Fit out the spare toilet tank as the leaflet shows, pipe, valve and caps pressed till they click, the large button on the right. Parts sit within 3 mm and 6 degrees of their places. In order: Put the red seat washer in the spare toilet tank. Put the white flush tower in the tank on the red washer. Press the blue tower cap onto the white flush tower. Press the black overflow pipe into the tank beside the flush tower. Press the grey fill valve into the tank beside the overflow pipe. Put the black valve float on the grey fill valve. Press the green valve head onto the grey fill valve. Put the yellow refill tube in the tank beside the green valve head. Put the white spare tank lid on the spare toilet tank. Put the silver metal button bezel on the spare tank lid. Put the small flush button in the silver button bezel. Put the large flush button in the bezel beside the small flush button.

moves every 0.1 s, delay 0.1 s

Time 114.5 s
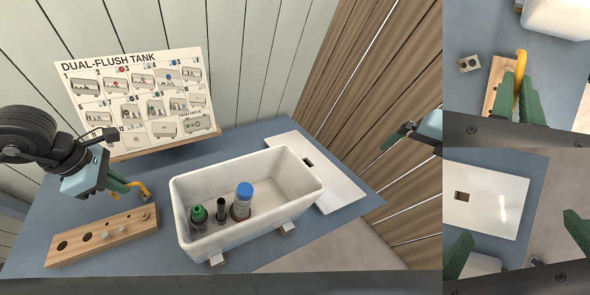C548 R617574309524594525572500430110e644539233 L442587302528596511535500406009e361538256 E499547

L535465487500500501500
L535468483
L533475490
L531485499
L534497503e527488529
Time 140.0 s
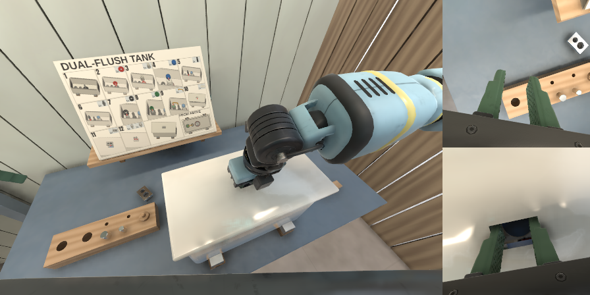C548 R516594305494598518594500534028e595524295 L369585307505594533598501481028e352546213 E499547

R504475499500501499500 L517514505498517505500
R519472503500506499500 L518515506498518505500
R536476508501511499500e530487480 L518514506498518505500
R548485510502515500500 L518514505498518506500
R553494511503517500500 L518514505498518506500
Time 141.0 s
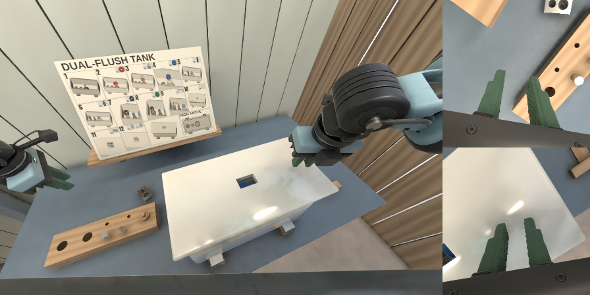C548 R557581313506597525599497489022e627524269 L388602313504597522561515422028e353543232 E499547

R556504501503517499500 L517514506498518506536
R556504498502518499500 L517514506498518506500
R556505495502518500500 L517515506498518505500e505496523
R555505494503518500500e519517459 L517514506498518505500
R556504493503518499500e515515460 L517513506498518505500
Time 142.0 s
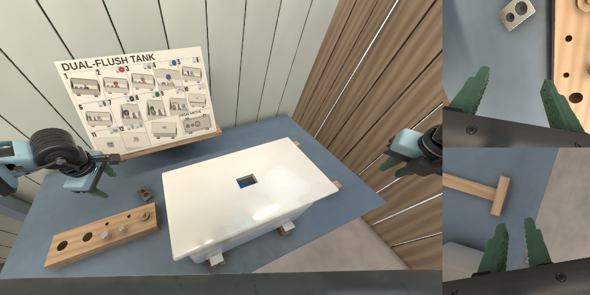C548 R615585308523594525573500432022e645542230 L407618320495599514494514401064e361542258 E499547

L516514507498518505500
L516514506498518505500
L516514506498518505500
L517513506498518506500
L517513507498518506500
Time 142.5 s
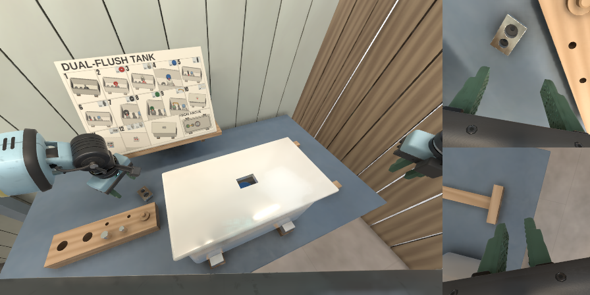C548 R617586308524594525572500430022e645542230 L415625323490599513463508408064e367544267 E499547

L516513507498518505500
L515514506498517505500
L509519505498511503500
L502521504499505502500e510508510
L499514502500502501500e505503505
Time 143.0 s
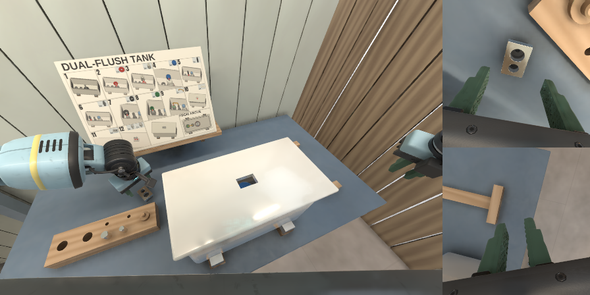C548 R617586308524594525572500430022e645542230 L423633326484598513436500423064e376547277 E499547

L500504501
hold
hold
L498508501
L496517502500500499500
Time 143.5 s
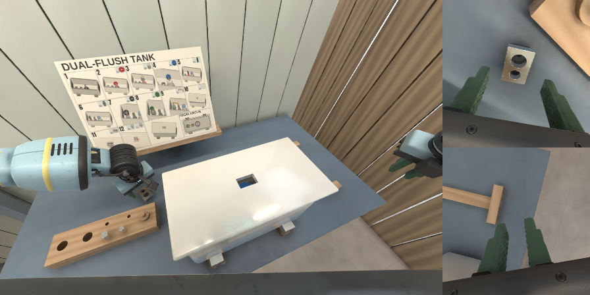C548 R617586308524594525572500430022e645542230 L423637327484598514435500424064e377548279 E499547

L496521502
L496521503
L497517502
L498511501
L499505501
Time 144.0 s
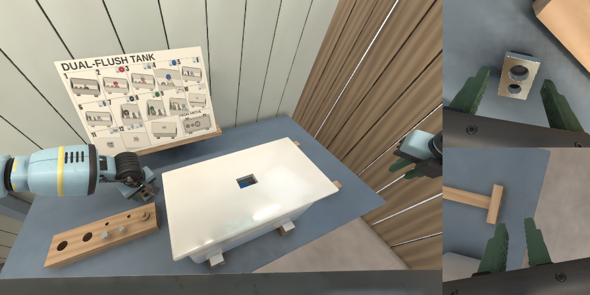C548 R617586308524594525572500430022e645542230 L421647328484598513435500424064e378553279 E499547

hold
hold
L500500500501500500460
L500500500501500500460
L500500499500500500460
L500500500500500500460
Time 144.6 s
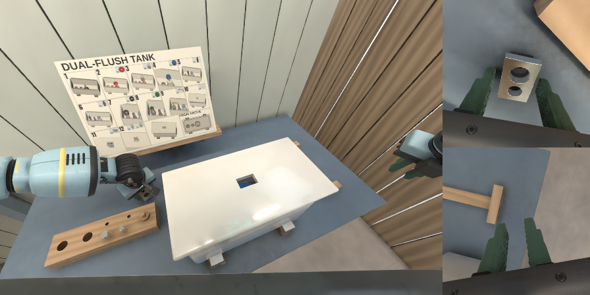C548 R617586308524594525572500430022e645542230 L421648328484598514435501424044e379554279 E499547

L500500500500500500490
L500500500500500500490
L500500500500500500490
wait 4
L502486498
L503470497
L503457499
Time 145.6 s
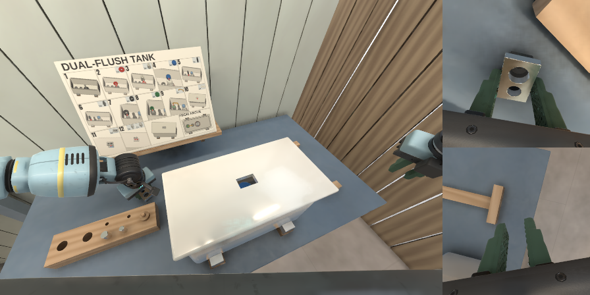C548 R617586308524594525572500430022e645542229 L422644328484598514435501424038e377551278 E499547

L502450499e492473494
L501446500499499500500
L500445500
L502445500
L505447500500498500500
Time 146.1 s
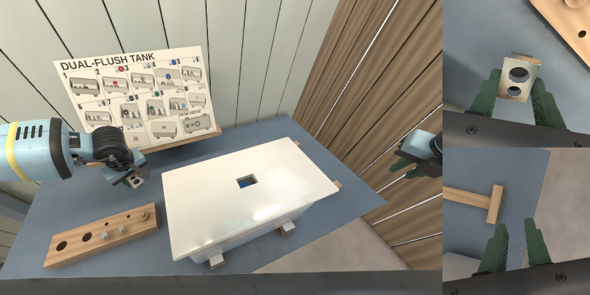C548 R617585308524594525572500430022e645542229 L422618327484598514435501424038e373540274 E499547

L511448499500496500500
L519450497499493500500e509475506
L530456496499490501500
L538463495500487501500
L545473494500484500500
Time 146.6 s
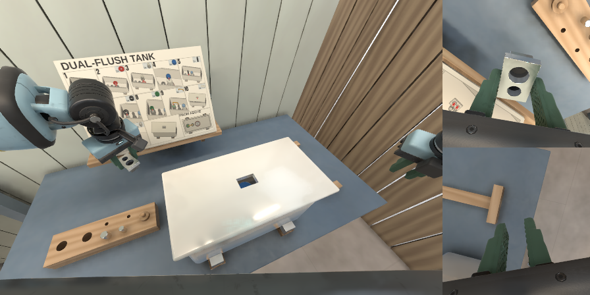C548 R617585308524594525572500430022e645542230 L431591325483598512444500417038e377527276 E499547

L549481493500483499500
L552488492500482500500e539485525
L553492491500481500500e543487524
L553494491500481500500e545491522
L553495491500481499500e546493519
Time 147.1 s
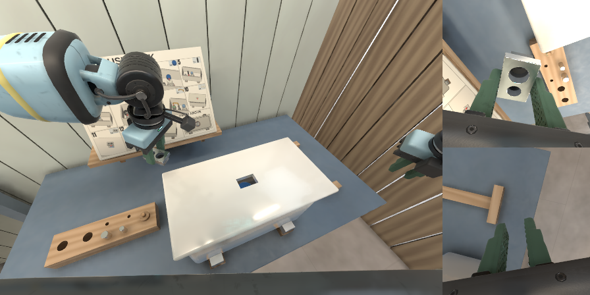C548 R617585308524594525572500430022e645542230 L458581321480598506473501404038e397519290 E499547

R500499500 L554493492501481499500e548490515
L554494492500482499500
L554494492500482500500
L554494491500481500500
L554495491500481499500
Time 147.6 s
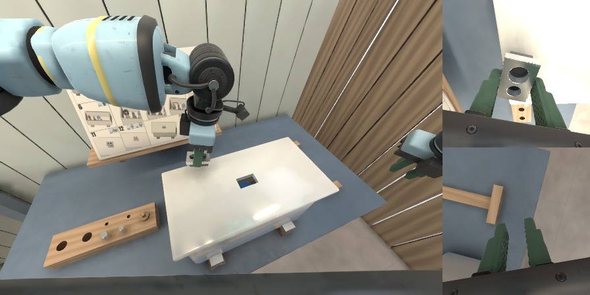C548 R617585308524594525572500430022e645542229 L487577315480598498509500400038e424516297 E499547

L550497492501483499500
L535506494501488499500
L518514497500494500500
L506512500500498500500
hold
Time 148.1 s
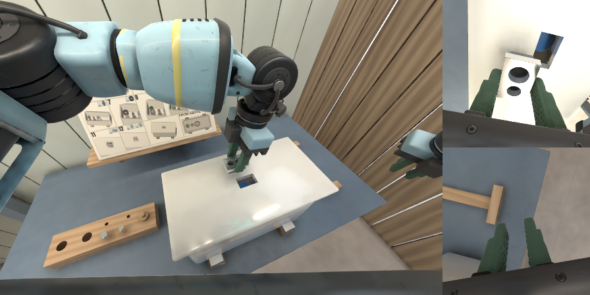C548 R617585308524594525572500430022e645542230 L509579311482598493534500406038e444517299 E499547

hold
hold
L508500492
L516500486
L517503485
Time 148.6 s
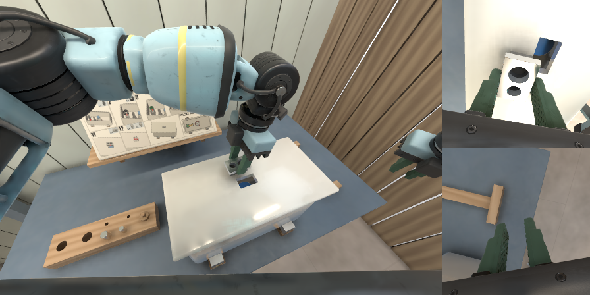C548 R617585308524594525572500430022e645542229 L512580309482598494535500406038e448518298 E499547

L513506488
L507509493
L503511498
L501511500e502501500
L500510500e501501500
